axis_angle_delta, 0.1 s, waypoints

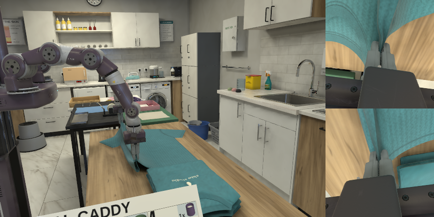R 509 -314 896, -1 1 -100, 100 1 -1, 6. L 507 300 897, 0 0 -100, -100 0 0, 6. Base. Camera 370 -1300 1346, 27 94 -22, 96 -28 -4

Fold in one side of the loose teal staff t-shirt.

right position: 0.0 0.0 2.3; rotation: 0.41 0.59 0.69 0.4; gripper: 0.7
left position: 0.0 0.0 2.3; rotation: -0.36 -0.32 0.88 0.7
base: -0.1 -0.1 0.0
